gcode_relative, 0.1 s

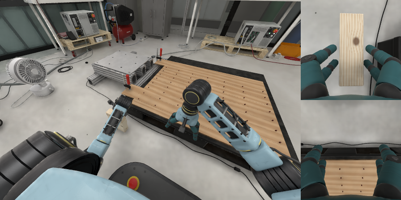R 410 28 182, 0 0 -100, 0 100 0, 112, tips 19 -66 131, 19 66 131, -19 66 131, -19 -66 131. L 393 443 27, 2 48 -88, 100 1 3, 58, tips 19 37 130, 19 -37 131, -19 -36 131, -19 37 131. Camera 123 39 620, 62 33 -71, 47 -88 0

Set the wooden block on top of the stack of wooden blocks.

T2 G91 G1 X0.0 Y0.0 Z8.0 A0.0 B0.0 C0.0 S78.5
T2 M100 (thumb) 0.0 12.7 -0.1
T2 M100 (index) 0.0 -11.4 0.0
T2 M100 (middle) 0.0 -11.1 0.0
T2 M100 (ring) 0.0 11.1 0.0
